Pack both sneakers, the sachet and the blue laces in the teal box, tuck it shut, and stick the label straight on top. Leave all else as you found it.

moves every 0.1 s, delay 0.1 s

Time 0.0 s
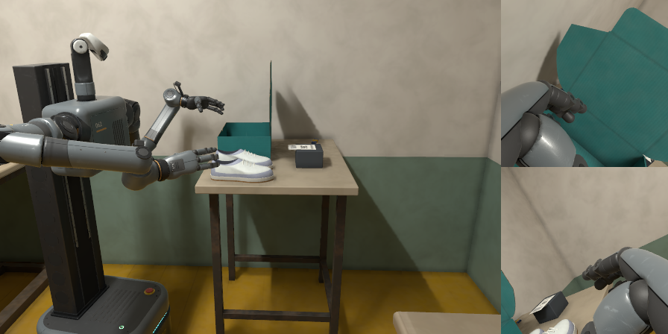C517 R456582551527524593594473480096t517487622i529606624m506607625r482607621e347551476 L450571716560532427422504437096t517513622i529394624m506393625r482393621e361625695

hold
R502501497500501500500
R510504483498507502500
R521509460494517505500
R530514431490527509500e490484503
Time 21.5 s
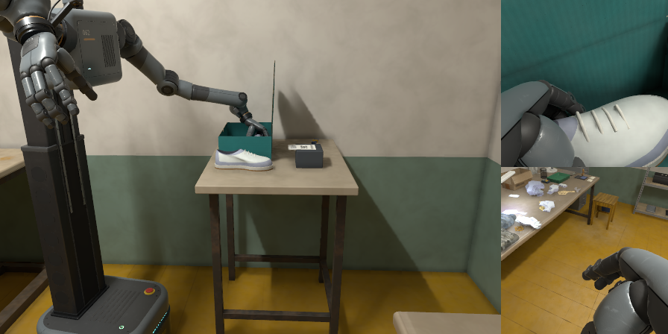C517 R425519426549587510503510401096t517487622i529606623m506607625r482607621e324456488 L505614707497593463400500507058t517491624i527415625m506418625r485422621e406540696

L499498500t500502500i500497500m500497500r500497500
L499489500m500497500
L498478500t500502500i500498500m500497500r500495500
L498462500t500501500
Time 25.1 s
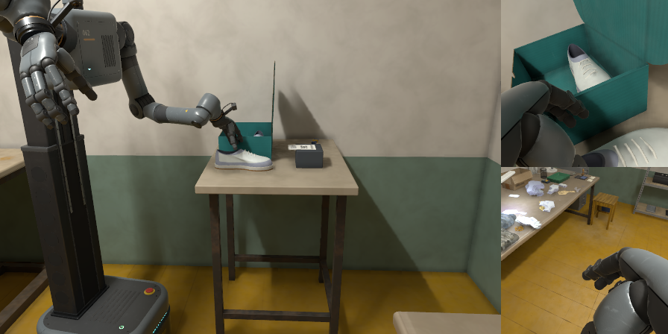C517 R425519426549587510503510401096t517487622i529606623m506607625r482607621e324456488 L483597650537593496490500401086t516504624i528403625m506402625r483402621e383560668

L509524499500501500500t501496501i500502501
L511528499t500499500i500502500m500502500r500503500
L511528499t500498500m500501500
L510525499t500490501i500505500m500503500r500503500
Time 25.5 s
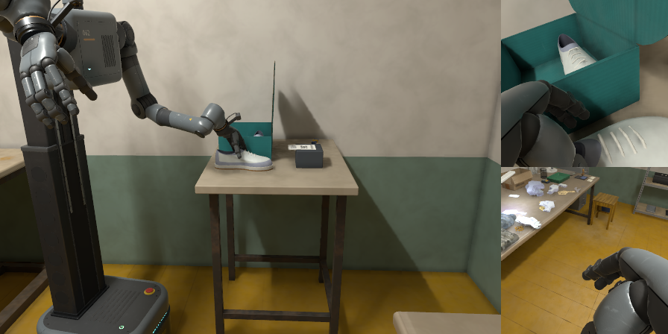C517 R425519426549587510503510401096t517487622i529606623m506607625r482607621e324456488 L488609649537593496489500401081t517502624i528405625m506404625r483405621e387560666

L508520499t500498499i500502499m500503499r500502500
L506515500t500501500i500499500m500501500
L503508501t500493500i500504500m500502500r500504500
L501502500t501479500i499512501m500507500r500501500
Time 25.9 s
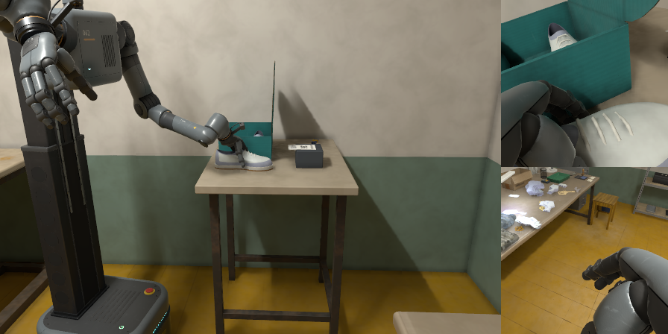C517 R425519426549587510503510401096t517487622i529606623m506607625r482607621e324456488 L490615649537593496489500401076t517499624i528407625m506406625r483407621e390559664

L500500500t501477499i499514500r500505500
Lt501487499i499508500r500505500
Lt502480498i499516500m500505500
Lt502480498i499517500m500506500
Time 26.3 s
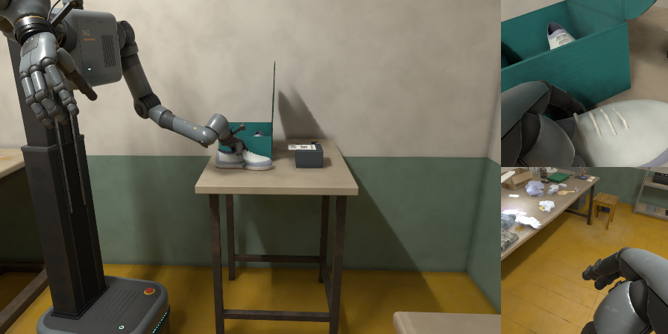C517 R425519426549587510503510401096t517487622i529606623m506607625r482607621e324456488 L490616649537593496489500401061t516489624i527411625m506412624r484412621e390559664

Lt502476496i498521498m500509499r500504500
Lt503476496m500509499r501506500
Lt504475496i498520498
Lt504475495m500508499r500504500
L500497500t504475495r500504500
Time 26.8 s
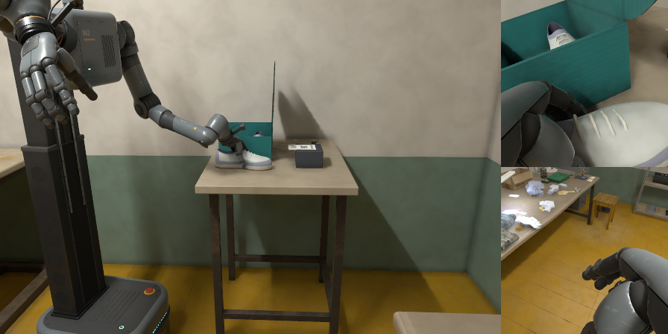C517 R425519426549587510503510401096t517487622i529606623m506607625r482607621e324456488 L490616649537593496489500401055t516487624i527415625m506416624r484417621e390559664

L500488500e500499505
L500476499500501500500
L499466495501505500500
L498459492501509501500i499519498r500504499
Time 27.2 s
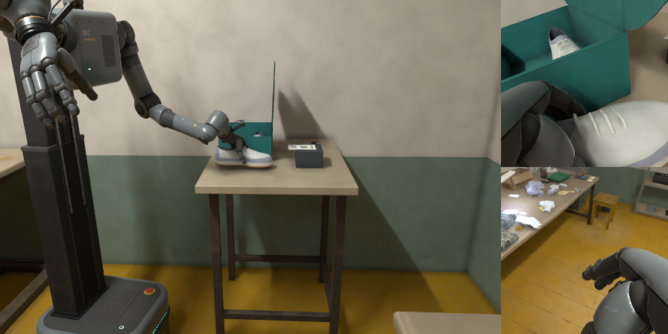C517 R425519426549587510503510401096t517487622i529606623m506607625r482607621e324456488 L490609649537593495487500401054t517486624i527415625m506417624r484419621e389559666

L498458495501514502500
L498462500501517503500e496497521
L498467507501518503500e496495526
L499470514500519503500
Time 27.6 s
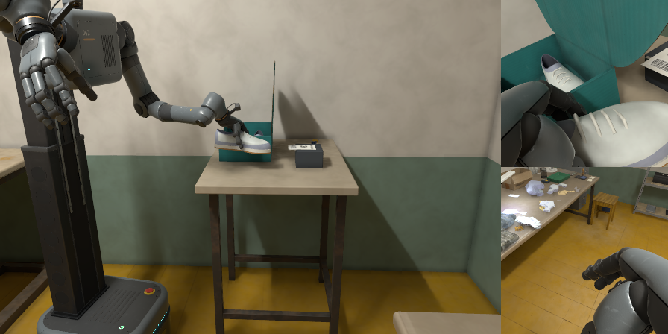C517 R425519426549587510503511401096t517487622i529606623m506607625r482607621e324456488 L489592647532594490466501406054t517486624i527416625m506417624r484420621e388558674

L500473519498519504500
L500474522498519504500
L499477526498518503500
L498479529498518502500
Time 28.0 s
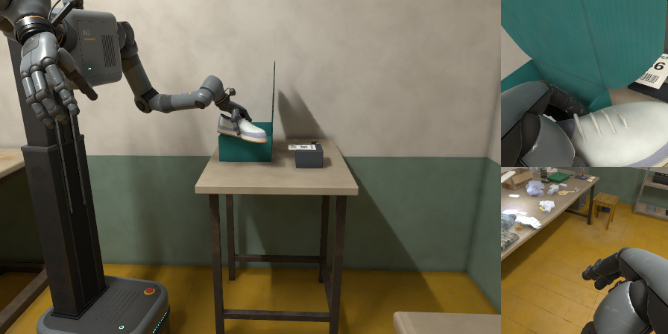C517 R425519426549587510503510401096t517487622i529606623m506607625r482607621e324456488 L489581655522595480441497419054t517487624i527416625m506417624r484420621e384554686

L498482532497518501500e487486532
L498485535497519501500e486483533
L497488537497519501500e484482531
L496491539497518500500e482481528
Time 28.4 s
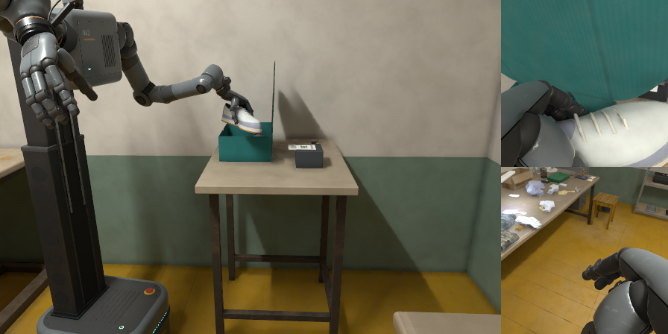C517 R425519426549587510503511401096t517487622i529606623m506607625r482607621e324456488 L488574668513595472421493439054t517487624i527416625m506417624r484420621e379548700

L495495541498518498500
L495498544498519497500
L495502543498519497500
L494505543498518497500
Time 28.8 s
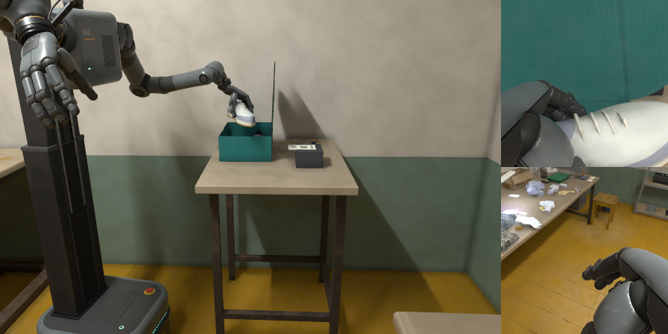C517 R425519426549587510503511401096t517487622i529606623m506607625r482607621e324456488 L486572686506594466407493464054t517486624i527416625m506417624r484420621e371539710

L494509540499518496500
L495511536499518496500
L496513529500518497500
L497513522500516497500
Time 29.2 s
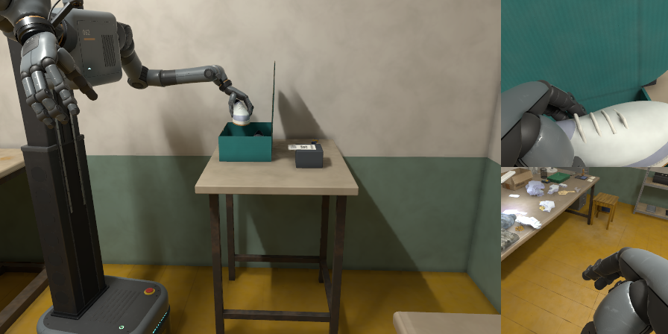C517 R425519426549587510503510401096t517487622i529606623m506607625r482607621e324456488 L484577702501593463401497490054t517486624i527416625m506417624r484420621e370532716

L498510515500512498500
L499506509500508499500
L499503504500504500500
hold
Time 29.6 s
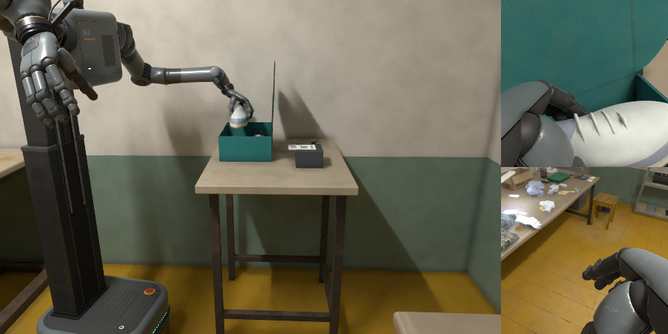C517 R425519426549587510503510401096t517487622i529606623m506607625r482607621e324456488 L484580708498593463400500506054t517486624i527416625m506417624r484420621e373531716

hold
hold
hold
L497509497500501500500
L494521494500502500500
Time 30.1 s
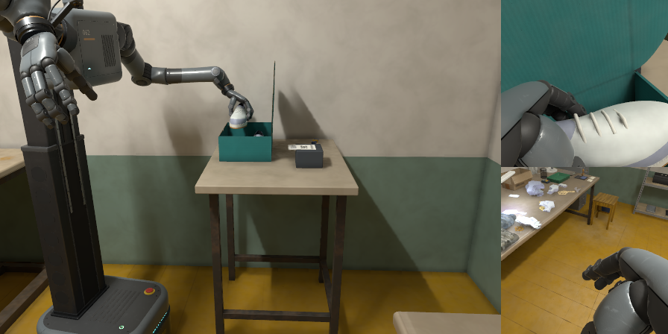C517 R425519426549587510503510401096t517487622i529606623m506607625r482607621e324456488 L484581708497593463400500507054t517486624i527416625m506417624r484420621e373532716

L495534495
L499541499
L500547499
L500546499
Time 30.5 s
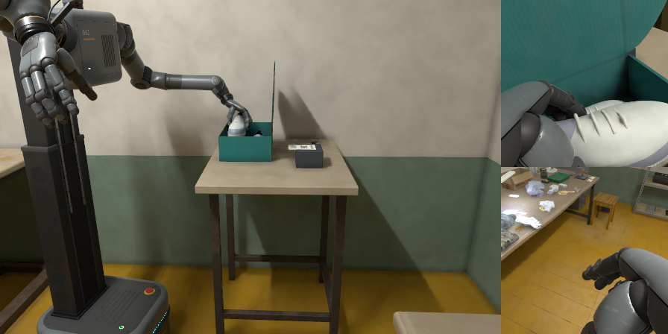C517 R425519426549587510503510401096t517487622i529606623m506607625r482607621e324456488 L482594707496593463400499509054t517486624i527416625m506417624r484420621e373536713

L500538499
L499528500
L499520500
L499514500i499517498r500503500
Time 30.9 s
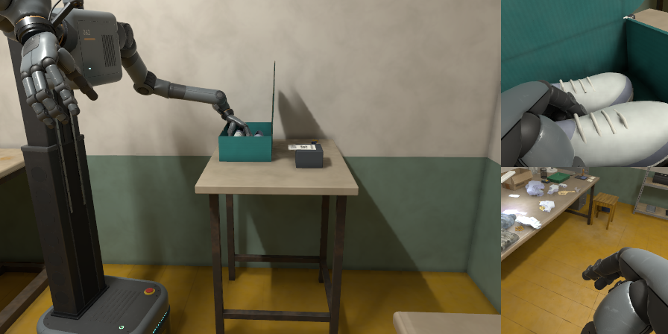C517 R425519426549587510503510401096t517487622i529606623m506607625r482607621e324456488 L482612707496593463400500509054t517487624i527416625m506418624r484420621e378541707

L500507500
hold
L500501500
hold
Lt502481497i500513499m500504499r500502500
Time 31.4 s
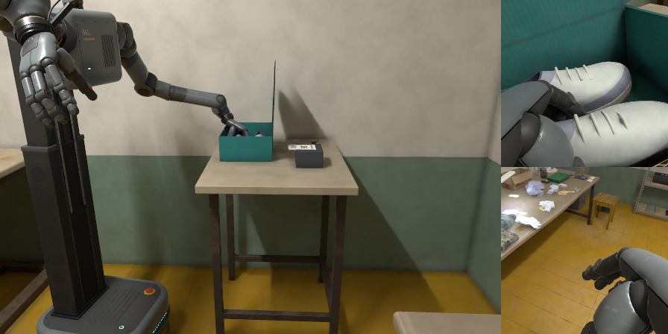C517 R425519426549587510503510401096t517487622i529606623m506607625r482607621e324456488 L482615707497593463400500508054t517487624i527416625m506418624r484420621e379542707

Lt501493500i500504500m500501500r500501500
Lt500501500i500499500m500499500r500499500
Lt500501500i500499500m500498500r500498500
Lt500501500i500498500m500498500r500498500
Lt500501500i500498500m500498500r500497500
L500499500t500501500i500498500m500498500
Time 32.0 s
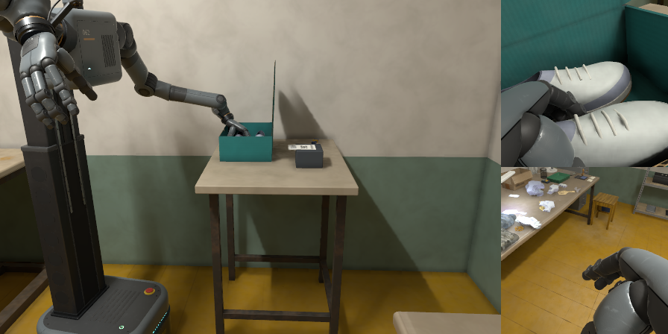C517 R425519426549587510503510401096t517487622i529606623m506607625r482607621e324456488 L482615707497593463400500508060t517491624i527413625m506415624r484418621e379542707

L500492500m500498500
L500481500
L500468501
L500460501t501500500i500499500r500498500
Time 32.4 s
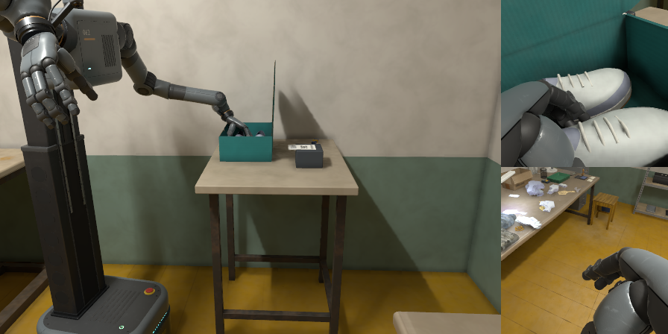C517 R425519426549587510503510401096t517487622i529606623m506607625r482607621e324456488 L482610707496593463400500508064t516492624i527411625m506413624r484416621e378541708

L500457501t501496500i500502500m500501500
L500459501t501492500i500504500m500503500r500498500
L500468500t500501500i500501500m500501501
L501479500i500502500
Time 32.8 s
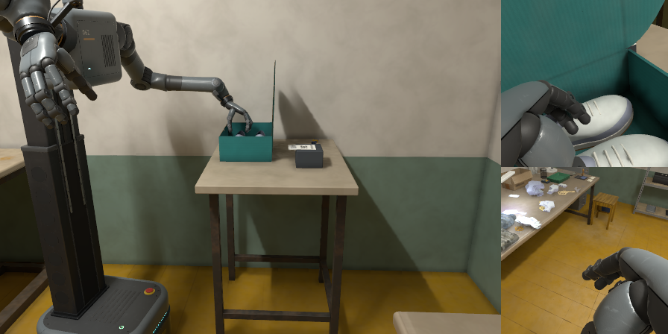C517 R425519426549587510503510401096t517487622i529606623m506607625r482607621e324456488 L482591707497593463400500508057t517487624i527413625m506415624r484414621e373535714

L500490500m500499500
hold
L500500500
hold
hold
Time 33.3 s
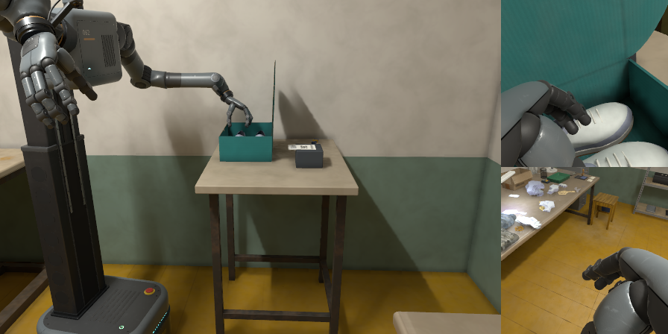C517 R425519426549587510503510401096t517487622i529606623m506607625r482607621e324456488 L482588707496593463400499508062t517492624i527414625m506414624r484414621e372534715

Lt500502500i500497500m500505499r500501500
Lt500509500i501491501m500521491r501515496
Lt500516500i501484500m500535473r503538479
Lt500518498i501487499m500535461r503541460
Li501490498m500521462r502529456
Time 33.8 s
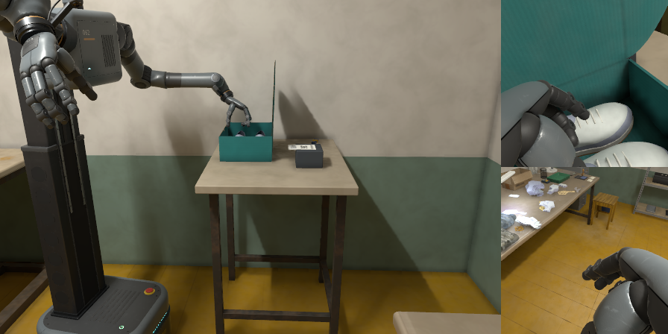C517 R425519426549587510503510401096t517487622i529606623m506607625r482607621e324456488 L482588707496593463400499509067t517507623i529399625m506448599r487450601e372534714

Lr500511469
hold
Lm500500496r500501494
Lr500499496
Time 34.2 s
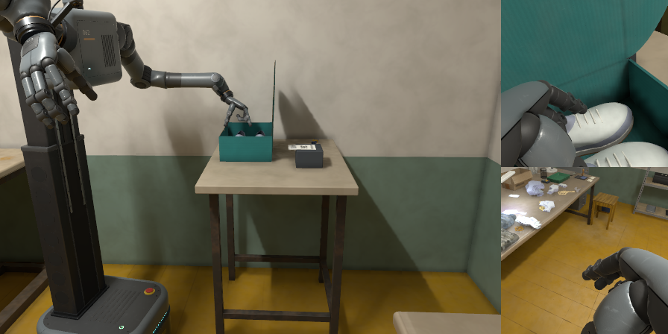C517 R425519426549587510503510401096t517487622i529606623m506607625r482607621e324456488 L482588707496593463400500509070t517512622i529395624m506456576r487461570e372534714

Lm500500499
hold
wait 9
L499496510504499499500t500496501i500503501
L499491520507498499500t500491502
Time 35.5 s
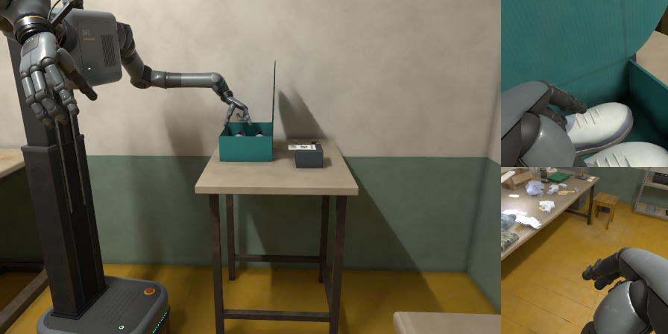C517 R425519426549587510503510401096t517487622i529606623m506607625r482607621e324456488 L482588707496593463400500508071t517512622i529395624m506456575r487460567e372534715

L498488529510497499500t500481504i499513503m500500498r500500498
L497487534512496498500t500495501i500503501m500501500r500501500
L498487535512496498500i499504500m500500501r500500501
L498489531512497498500t500498500i500503501m500501500r500499500
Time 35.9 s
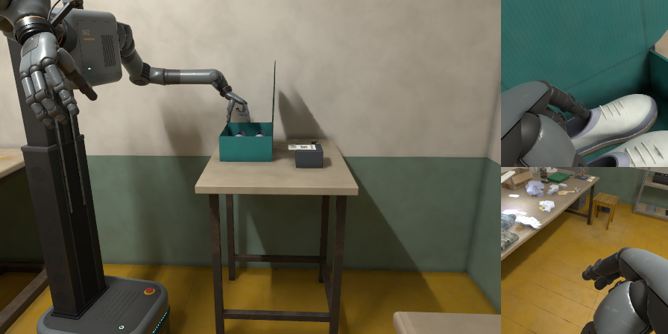C517 R425519426549587510503510401096t517487622i529606623m506607625r482607621e324456488 L482583720501598478400502504054t517500625i528402626m506456574r487460566e370529718

L499491529511497498500t500502499i500499499m500499500r500499500
L498493528511498498500t500498499i500501499
L498495529511499499500t500499499i500505499e497491506
L498498529511499499500t500497500i499506499
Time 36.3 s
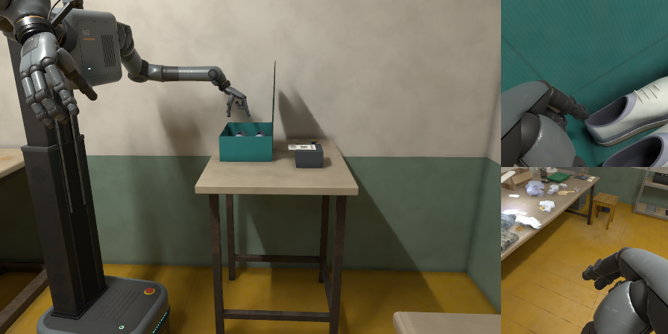C517 R425519426549587510503510401096t517487622i529606623m506607625r482607621e324456488 L482580732504600492400504501055t517501624i528404626m506456575r487459566e368527719

L498504528510499499500t500494499i500505498
L497509527509500499500t500486501i499507501m500501498r500500498
L497516527508500500500t500499500i500499500m500501500r500501500
L496522527508499500500t500500495i500504493
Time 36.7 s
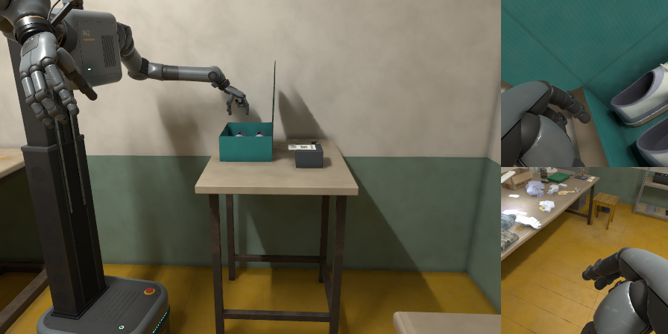C517 R425519426549587510503510401096t517487622i529606623m506607625r482607621e324456488 L481581745506600507400506501044t517494623i527412625m506456574r487459566e368525721

L496528525506499501500t500502493i500500496m500500501
L496534524505499501500t500499493i500503493r500500501
L496538522504499501500t500497493i500503493
L496540518504499501500t500496493i500504493
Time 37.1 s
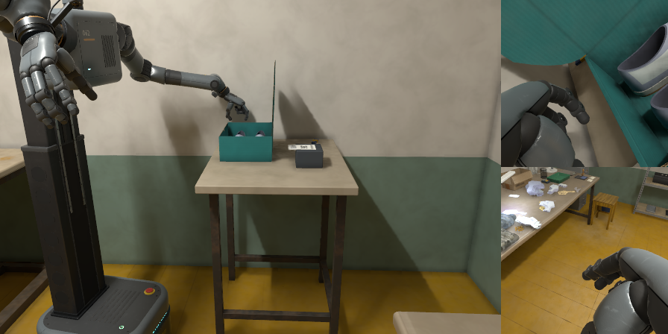C517 R425519426549587510503510401096t517487622i529606623m506607625r482607621e324456488 L480595758505598517400505500040t517492617i527415619m506456575r487460567e374529718

L497534512t500496495i500504495
L498524508502499500500t500493499i499507499m500500499r500500498
L499512503t500499498i500501498m500500501r500499500
Lt500496499i500503499m500500499r500500499
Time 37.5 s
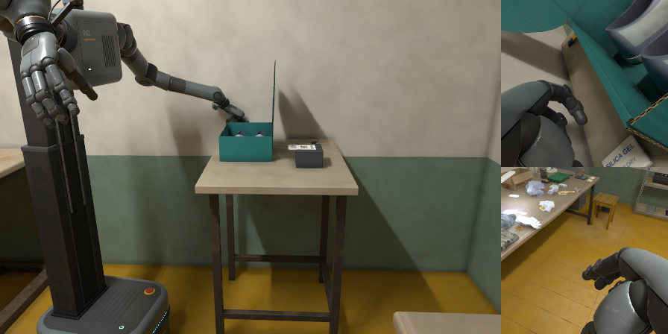C517 R425519426549587510503510401096t517487622i529606623m506607625r482607621e324456488 L479608763504598520400504499030t517486612i527422613m506456574r487460566e378532715

L499499500t501494499i500505499m500500497r500500497
Lt500502499i500498499m500499500r500500501
Lm500500501
Lt500505500
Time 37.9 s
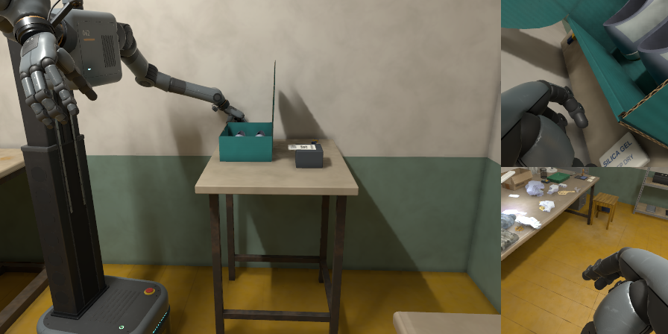C517 R425519426549587510503510401096t517487622i529606623m506607625r482607621e324456488 L478608763504598520400504499026t518482611i526425612m506456573r487460564e378532715

L499505500m500500501
L498513500
L497520500500499501500
L498524500
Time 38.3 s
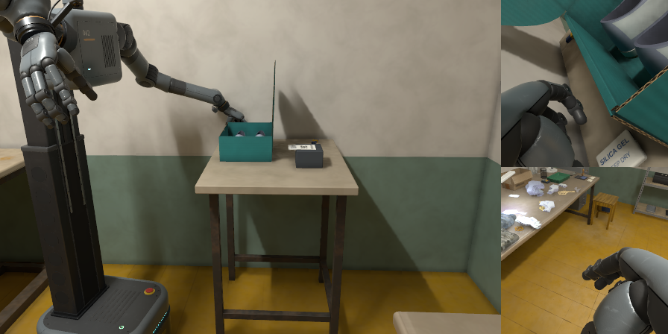C517 R425519426549587510503510401096t517487622i529606623m506607625r482607621e324456488 L478611763503598520400504498033t517487611i527420611m506456575r487460567e380534714

L498524499
L499520499
L500513500
L500506500
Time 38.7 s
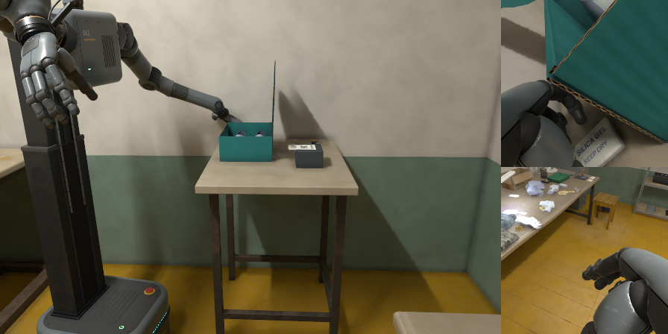C517 R425519426549587510503510401096t517487622i529606623m506607625r482607621e324456488 L477621763503598520400503498033t517487611i527420611m506456575r487460567e384536711

hold
hold
hold
hold
Li500500501
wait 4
Lt500495497i500505497
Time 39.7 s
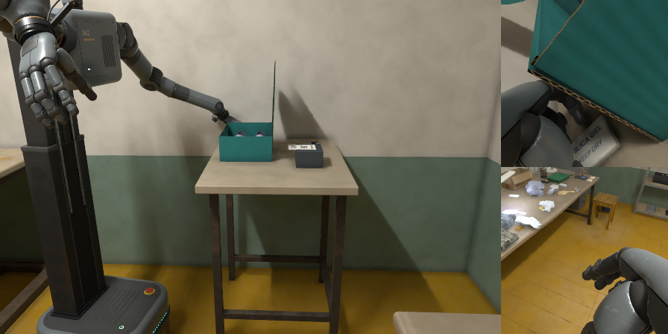C517 R424519426549587510503511401096t517487622i529606623m506607625r482607621e324456488 L477621763503598521400504498033t517487610i527420612m506456575r487460567e385536711

hold
hold
L500501500t500496499i500504499
Lt500495500i500505500
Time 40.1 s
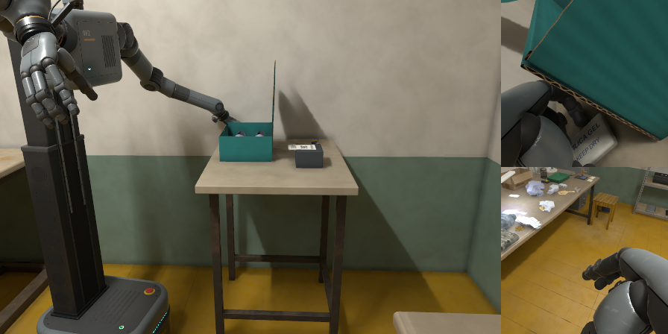C517 R425519426549587510503510401096t517487622i529606623m506607625r482607621e324456488 L477622763503598520400503498025t517482607i527425609m506456575r487460567e385537711

hold
Lt500501500i500500501
L500501501t500499499i500502499m500500499r500500498
L500502501t501498499i500503499m500500497r500500497
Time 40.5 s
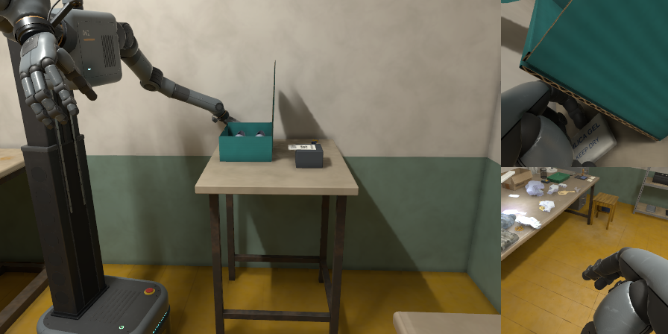C517 R425519426549587510503510401096t517487622i529606623m506607625r482607621e324456488 L477622763503598520400504498023t517481608i526427609m506456575r487460567e385537711

L500503500t501496499i500504499
Lm500500497r500500497
L499503500t500496500m500500497r500500497
Lm500500497r500500497
Lm500500497r500500497
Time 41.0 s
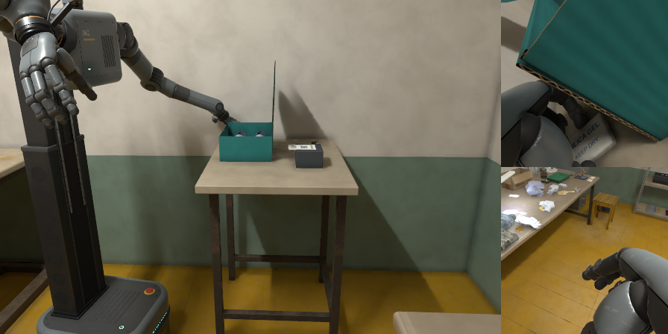C517 R424519426549587510503510401096t517487622i529606623m506607625r482607621e324456488 L477622763503598520400504498021t517480607i526429608m506456571r487459563e385537710

hold
Li500504500m500500497r500499498
hold
hold
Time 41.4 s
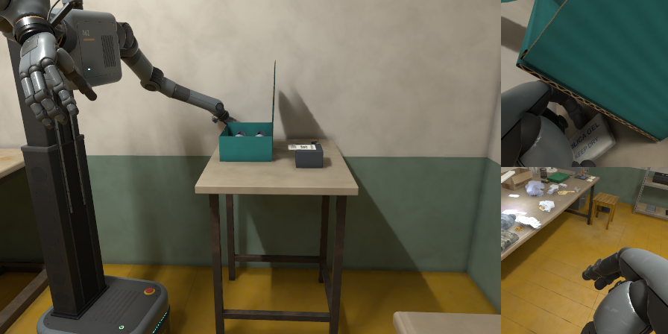C517 R424519426549587510503511401096t517487622i529606623m506607625r482607621e324456488 L477622763503598520400504497020t517479607i526429608m506456567r487459559e385537710

L500497500m500500499r500499499
L499491500
L500484500501501500500
L500477499501503500500
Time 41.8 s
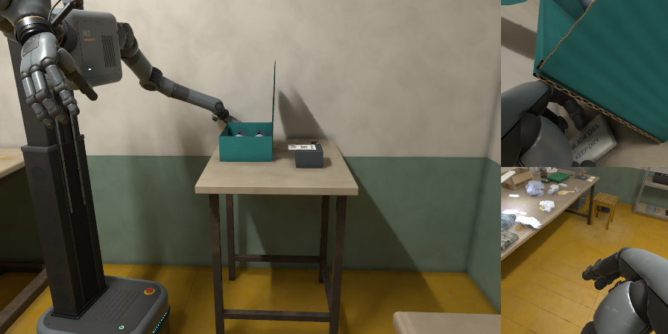C517 R425519426549587510503510401096t517487622i529606623m506607625r482607621e324456488 L477618763503598521400503498020t517479608i526429609m506456566r487458558e382536712

L500465497500505501500
L502454496501506501500
L503450493501508501500
L504449490502510502500
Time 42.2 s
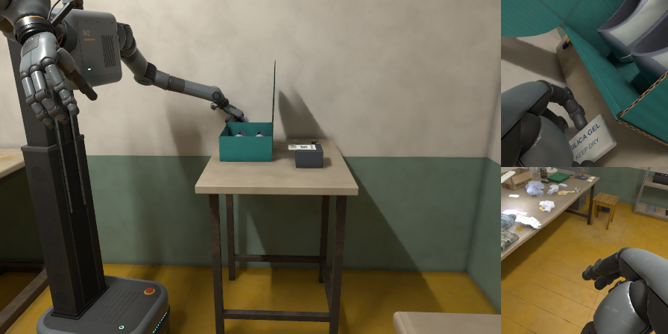C517 R425519426549587510503510401096t517487622i529606623m506607625r482607621e324456488 L478603761504597522400502505020t517479608i526429609m506456566r487458558e377531717

L506451484503512502500
L509454477504514501500
L511461469504516501500
L513469463504517502500
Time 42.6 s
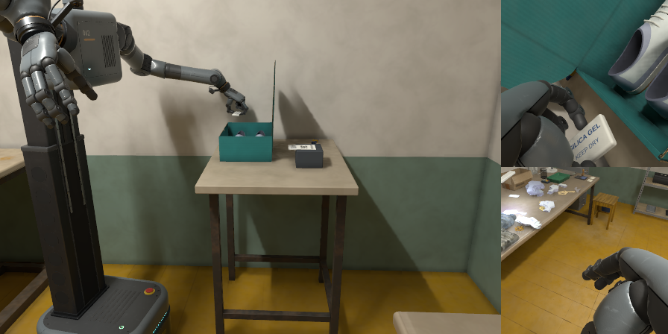C517 R425519426549587510503510401096t517487622i529606623m506607625r482607621e324456488 L481583753506596527403500524020t517479608i526429609m506456566r487458558e371521723

L514476460503517501500
L514482457501518501500
L512488454498518502500
L511494453496518504500
